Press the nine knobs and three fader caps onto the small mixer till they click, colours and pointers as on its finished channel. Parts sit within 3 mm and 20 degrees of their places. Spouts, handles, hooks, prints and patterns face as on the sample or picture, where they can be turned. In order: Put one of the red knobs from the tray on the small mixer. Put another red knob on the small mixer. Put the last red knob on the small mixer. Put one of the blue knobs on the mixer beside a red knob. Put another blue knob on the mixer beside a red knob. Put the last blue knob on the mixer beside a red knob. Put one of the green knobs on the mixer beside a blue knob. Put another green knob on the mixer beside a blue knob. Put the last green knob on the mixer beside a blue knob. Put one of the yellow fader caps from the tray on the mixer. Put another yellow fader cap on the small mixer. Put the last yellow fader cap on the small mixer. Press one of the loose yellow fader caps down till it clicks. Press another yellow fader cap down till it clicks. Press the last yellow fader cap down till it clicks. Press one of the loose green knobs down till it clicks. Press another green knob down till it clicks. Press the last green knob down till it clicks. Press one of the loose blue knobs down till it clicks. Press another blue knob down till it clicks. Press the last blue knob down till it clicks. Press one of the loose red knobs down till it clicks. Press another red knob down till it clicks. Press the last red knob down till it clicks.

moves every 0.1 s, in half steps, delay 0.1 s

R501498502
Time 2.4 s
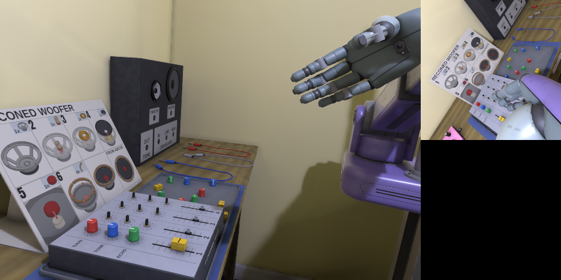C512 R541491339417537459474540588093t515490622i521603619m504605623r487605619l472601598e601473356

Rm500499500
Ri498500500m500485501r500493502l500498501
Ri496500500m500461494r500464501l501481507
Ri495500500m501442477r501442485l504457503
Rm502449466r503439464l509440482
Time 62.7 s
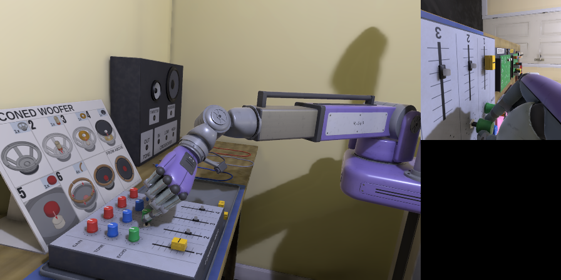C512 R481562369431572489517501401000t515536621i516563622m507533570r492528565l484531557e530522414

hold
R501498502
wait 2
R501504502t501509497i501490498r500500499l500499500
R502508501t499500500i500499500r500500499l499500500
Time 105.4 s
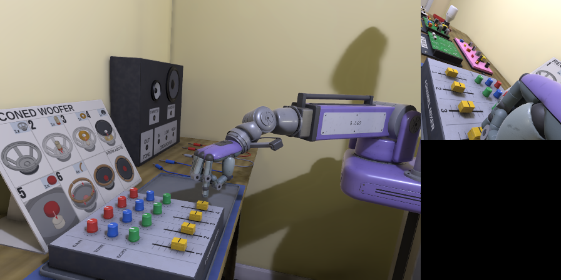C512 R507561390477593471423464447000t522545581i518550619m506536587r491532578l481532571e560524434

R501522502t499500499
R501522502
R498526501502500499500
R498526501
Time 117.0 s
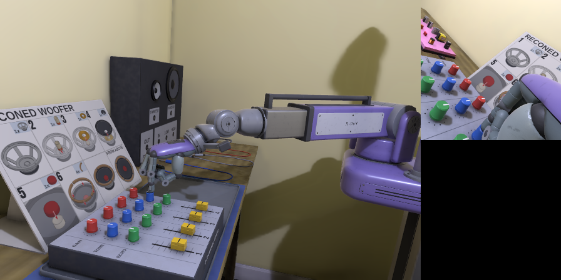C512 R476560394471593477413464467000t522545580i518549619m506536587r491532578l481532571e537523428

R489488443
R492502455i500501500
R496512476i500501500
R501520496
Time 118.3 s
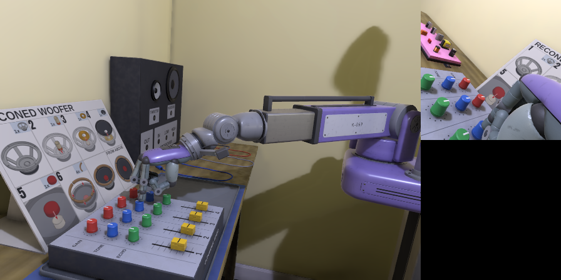C512 R475561385469592477413462467000t522545580i517551620m506536587r491532578l481532571e535525420

R491484475
R490478455
R487484444i500501500
R488494447
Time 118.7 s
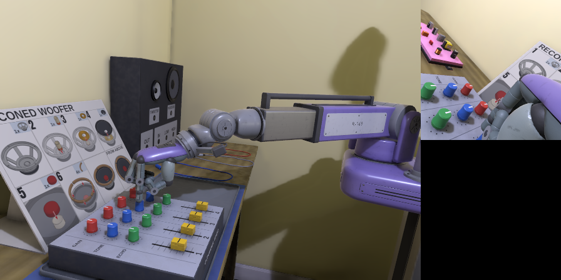C512 R473559379471593478413464467000t522545580i518549619m506536587r491532578l481532571e532522413

R494508464
R499516488
R502522501
R501522502
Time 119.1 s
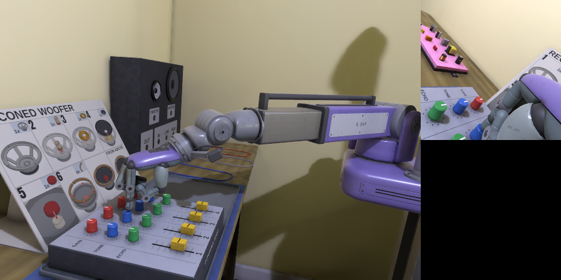C512 R471561372471593478413464467000t522545580i518550619m506536587r491532578l481532571e531524409

R501526502
R501532502
R501532502
R498532501
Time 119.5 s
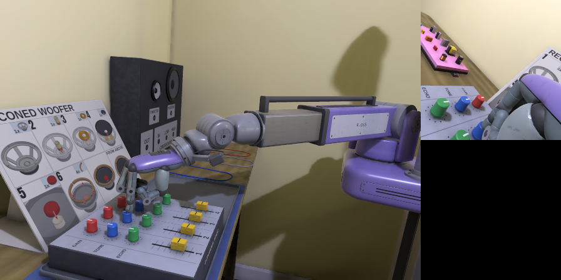C512 R472561373469592477413462467000t522545580i518552620m506536587r491532578l481532571e531525409

Ri500497499
Ri500496499
hold
R496520501i501495499
R496500501
R485486504i501495498
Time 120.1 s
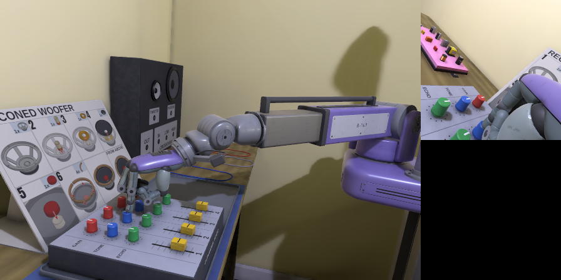C512 R472561373469592477413463467000t522545580i517552620m506536587r491532578l481532571e531525409

R469480508i501495498
R458480513i500499500
R454488515
R463502510i499502501
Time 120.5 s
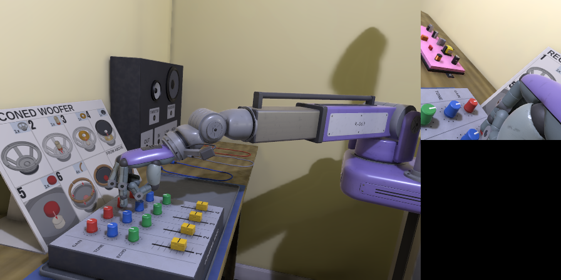C512 R465559374471593478413464467000t522545580i518547618m506536587r491532578l481532571e524522410

R481512505i500502501
R497520503
R501522502i500501500
R502524501
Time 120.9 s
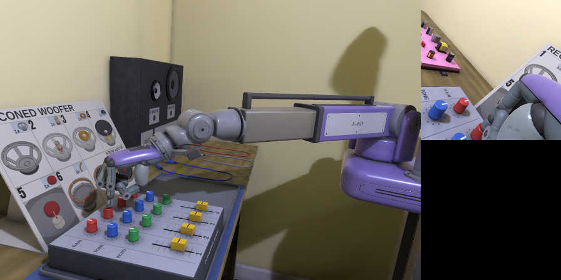C512 R461561375470593477413464467000t522545580i518550619m506536587r491532578l481532571e521524410

R501530502
R501534502
hold
Ri500497499
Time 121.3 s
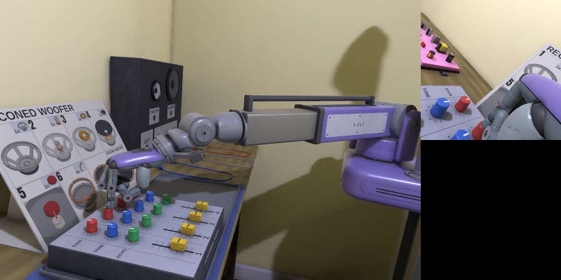C512 R462561375469592476413462467000t522545580i518552620m506536587r491532578l481532571e522526411

hold
Ri500496499
R496528501i500495498
R496510501i501495498
R497492505i501494498
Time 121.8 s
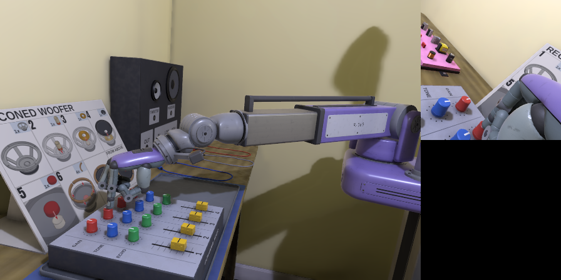C512 R462561375469592477413463467000t522545580i517552620m506536587r491532578l481532571e522525410

R502484524i501495498
R511478549i501495498
R515482562i500501500
R516494560i500501500
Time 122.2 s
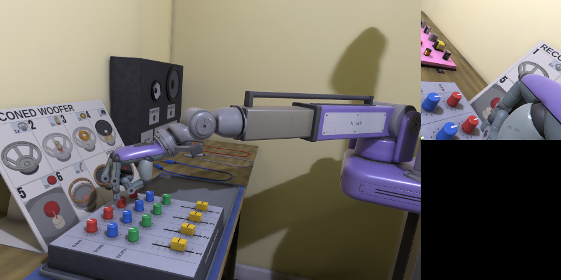C512 R463558382470593477413464467000t522545580i518546618m506536587r491532578l481532571e524522417

R511508539i500501501
R504518515
R501522502
R500524500i499501500
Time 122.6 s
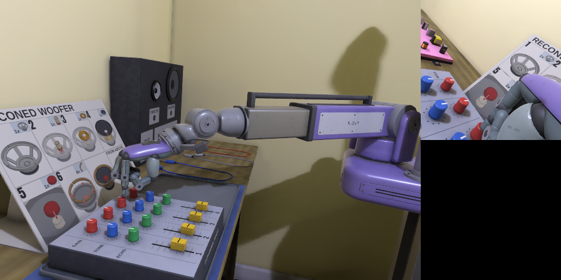C512 R464561387470593477413464467000t522545580i518547619m506536587r491532578l481532571e525524421

R502528501i499503501
R500534500
R498534501
hold
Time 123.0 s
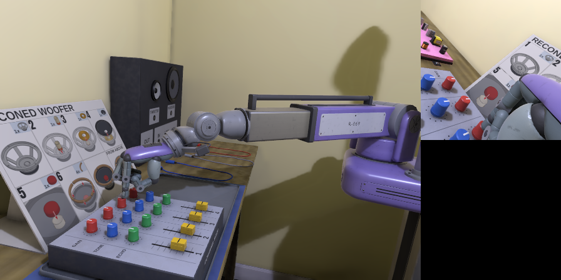C512 R465561387469592477413462467000t522545580i518550619m506536587r491532578l481532571e525525421

hold
hold
R494512500
R495492504
R500484523
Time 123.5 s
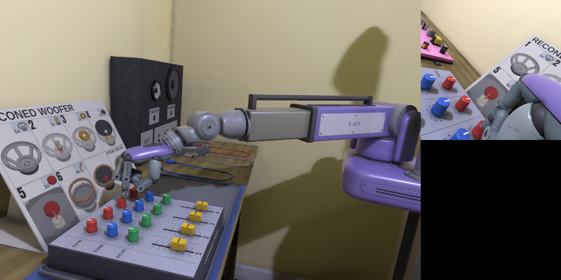C512 R464561387470593477413464467000t522545580i518550619m506536587r491532578l481532571e525524422

R511478547
R517484562
R516494558i500499500
R508508537
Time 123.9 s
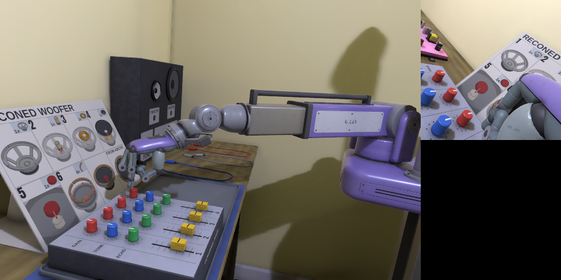C512 R466559397470593477413464467000t522545580i518550619m506536587r491532578l481532571e528522430

R504516515
R501524504
R502524501
R502528501
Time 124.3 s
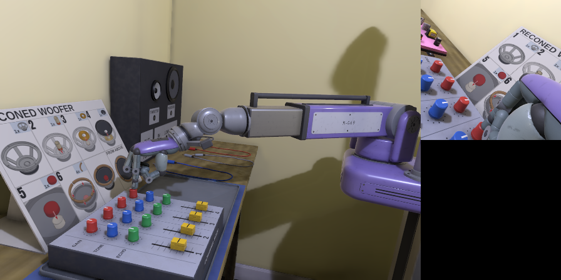C512 R467561399470593477413463467000t522545580i518551620m506536587r491532578l481532571e528525432

R500534500
R498534501
hold
Ri501496499
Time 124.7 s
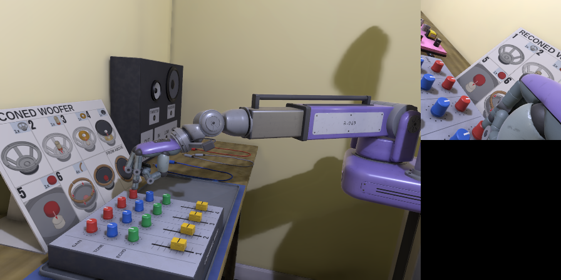C512 R468561399468592476414462467000t522545580i517553620m506536587r491532578l481532571e529526432

hold
Ri501495498
R496522499i501494498
R496500499
R496478499i501492497
R499458502i500494498
